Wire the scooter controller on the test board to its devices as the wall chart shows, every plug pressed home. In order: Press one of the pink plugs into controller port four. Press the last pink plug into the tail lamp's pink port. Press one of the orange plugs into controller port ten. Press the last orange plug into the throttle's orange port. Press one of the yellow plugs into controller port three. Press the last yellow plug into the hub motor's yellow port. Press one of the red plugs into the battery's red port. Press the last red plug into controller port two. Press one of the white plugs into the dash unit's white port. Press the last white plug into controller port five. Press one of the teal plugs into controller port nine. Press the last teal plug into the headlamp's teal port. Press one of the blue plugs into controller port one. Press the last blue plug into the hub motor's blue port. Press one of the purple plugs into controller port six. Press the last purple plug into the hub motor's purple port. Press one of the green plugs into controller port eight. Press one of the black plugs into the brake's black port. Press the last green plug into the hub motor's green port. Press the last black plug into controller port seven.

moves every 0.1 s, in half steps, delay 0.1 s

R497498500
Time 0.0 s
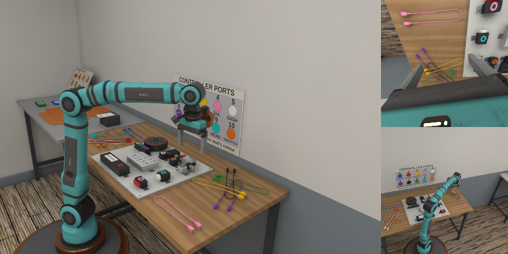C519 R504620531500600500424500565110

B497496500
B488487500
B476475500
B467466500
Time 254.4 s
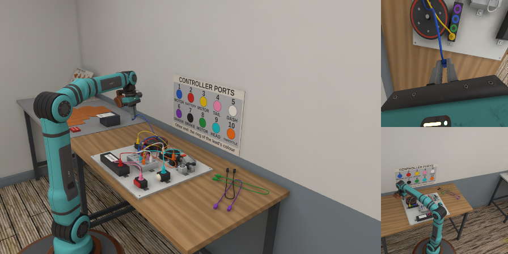C519 R419630665517598494459501409012

R552464428490422438500
R546484434496422439500
R541498442500420439500
R537516451507422442500
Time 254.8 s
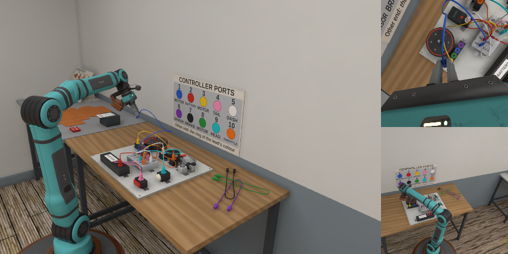C519 R427623654547588500498501400012

R531532456512424445500
R526556460515432452500
R521578464515442461500
R519598469513458473500
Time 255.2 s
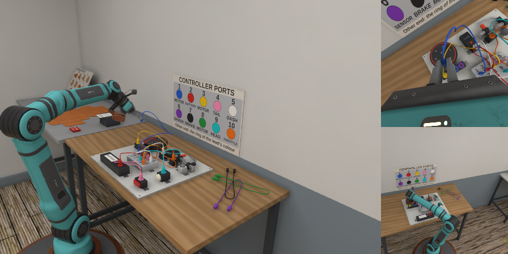C519 R433627647566571526536501407012

R516610472510472483500
R511608476506484489500
R506598482
R502582489501496498500
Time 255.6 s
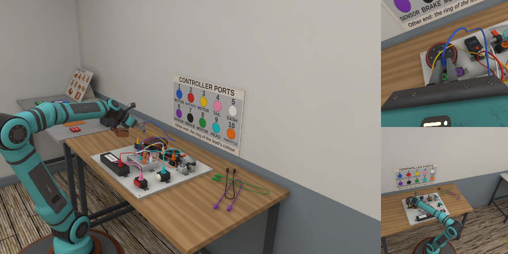C519 R436644642568560543553500415012

R500566496
R499550497
R498536499
R498524499
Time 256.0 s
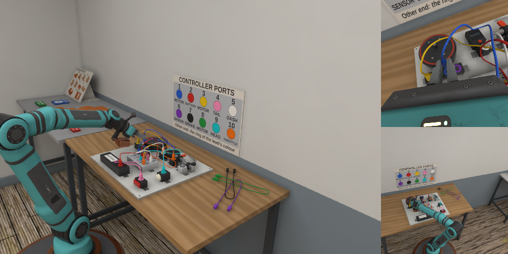C519 R437654642567560544554500416012

R498514499
hold
hold
hold
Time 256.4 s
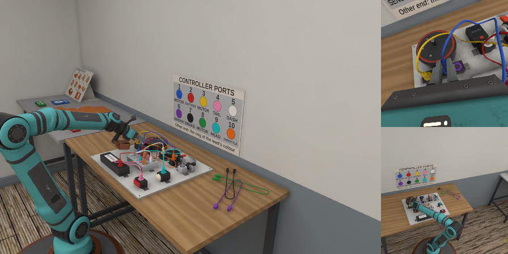C519 R436657642567560544554500416012

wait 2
R494502494
R491506492501500498500
R489510491
R490514494
